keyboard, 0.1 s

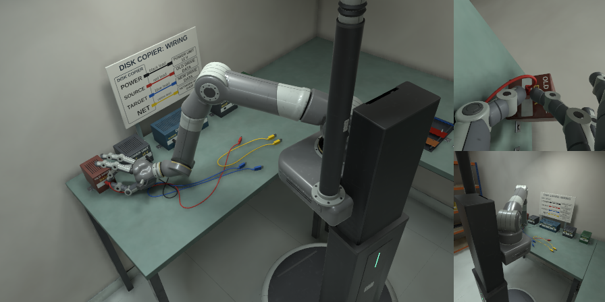R -528 1024 1012, -98 19 -3, -19 -94 29, 5, tips 0 -17 176, 30 95 176, 0 11 178, -30 95 176. Base. Camera 1082, -6 67 74, 100 9 0

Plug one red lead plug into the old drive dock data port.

> f1 s1 i1 l1 x5
